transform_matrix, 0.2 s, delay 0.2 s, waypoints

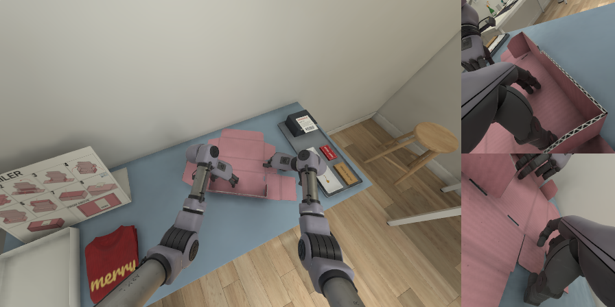R 628 -153 9, 32 11 -94, 10 98 15, 30, tips 15 15 108, 24 77 109, 5 44 74, -11 40 66, -27 37 60. L 510 83 18, -4 1 -100, 7 100 1, 84, tips 15 2 124, 25 -96 125, 5 -97 125, -11 -40 66, -27 -38 59. Base. Camera 227 10 795, 49 7 -87, 14 -99 0
right matrix: -0.941 0.103 0.324 0.628 0.144 0.984 0.107 -0.153 -0.308 0.147 -0.940 0.009; gripper: 0.030; thumb: 0.015 0.015 0.108; index: 0.024 0.077 0.109; middle: 0.005 0.044 0.074; ring: -0.011 0.040 0.066; little: -0.027 0.037 0.060
left matrix: -0.997 0.071 -0.036 0.510 0.070 0.997 0.014 0.083 0.037 0.011 -0.999 0.018; gripper: 0.084; thumb: 0.015 0.002 0.124; index: 0.025 -0.096 0.125; middle: 0.005 -0.097 0.125; ring: -0.011 -0.040 0.066; little: -0.027 -0.038 0.059
base: 0.000 0.000 0.000

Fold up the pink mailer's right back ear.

right matrix: -0.942 0.105 0.318 0.625 0.146 0.984 0.106 -0.151 -0.302 0.147 -0.942 0.003; thumb: 0.016 0.015 0.108; middle: 0.005 0.043 0.075; ring: -0.011 0.040 0.065; little: -0.027 0.038 0.059
left matrix: -0.995 0.077 -0.067 0.500 0.073 0.995 0.063 0.082 0.072 0.058 -0.996 0.001; gripper: 0.089; thumb: 0.015 0.003 0.124; middle: 0.005 -0.107 0.127; ring: -0.012 -0.040 0.065
